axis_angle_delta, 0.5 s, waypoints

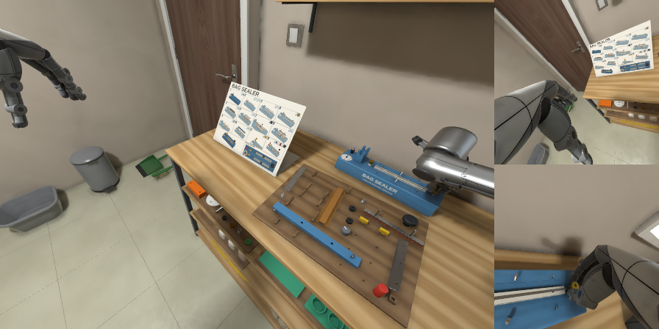R 615 -600 84, 2 -3 -100, 15 -99 3, 9, tips 16 36 134, 25 61 135, 6 61 134, -11 47 60. L 473 398 413, 0 0 -100, -100 0 0, 104, tips 9 10 133, 25 -112 135, 6 -113 135, -11 -113 131. Base. Camera 139 4 567, 76 5 -65, 6 -100 0

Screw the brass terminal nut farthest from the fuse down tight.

right position: 0.0 0.2 0.1; rotation: -0.01 0.07 -1.00 20.8; gripper: 0.0; thumb: -0.2 0.8 -0.2; index: 0.0 -0.2 0.0; middle: 0.0 -0.3 -0.1; ring: 0.0 -0.1 0.0
left position: 0.0 0.0 0.1; rotation: -0.81 -0.58 -0.06 0.1
base: 0.0 0.0 0.0
